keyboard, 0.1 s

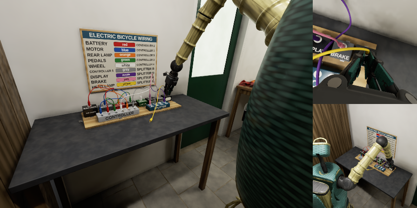R 97 321 1067, -20 92 32, 85 0 52, 11. Base. Camera 408, 1 37 93, 100 -3 0

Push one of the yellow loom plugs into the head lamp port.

> f3 w1 x5
